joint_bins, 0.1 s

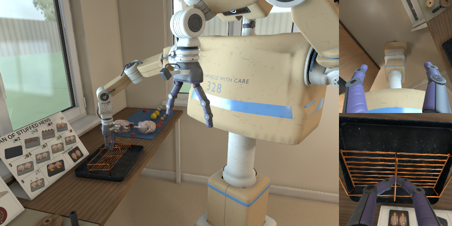R joints 17 77 -49 57 -57 6 32, 196 -671 88, -1 0 -100, 83 56 0, 0, tips 0 -5 146, 0 3 146. L joints 132 -11 -96 90 -74 41 -75, 284 -20 453, 0 0 -100, 0 -100 0, 126, tips 0 75 146, 0 -74 147. Torso joints 668. Base. Camera 721 376 659, -65 -69 -32, -73 69 -3

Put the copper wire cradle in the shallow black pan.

128 128 128 128 128 128 128 0 128 128 128 128 128 128 128 128 128 128 128 128 128 255 128 128 128 128 128 128 128 128 128 128
